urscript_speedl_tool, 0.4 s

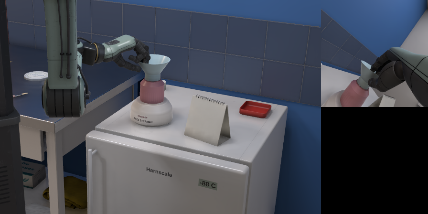R -53 521 1674, 61 71 36, 61 -70 36, 10, tips 20 41 149, 31 71 150, 8 71 150, -13 48 80. Base. Camera 731, 1 37 93, 100 -3 0

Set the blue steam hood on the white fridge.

speedl(in_tool([0.000, 0.000, 0.000, 0.00, 0.00, 0.00]), a=5)
rq_move(255)
set_thumb([0.000, 0.013, 0.000])
set_index([0.000, -0.015, -0.002])
set_middle([0.000, -0.017, 0.000])
set_ring([0.000, 0.000, 0.000])
set_base([0.000, 0.000, 0.000])
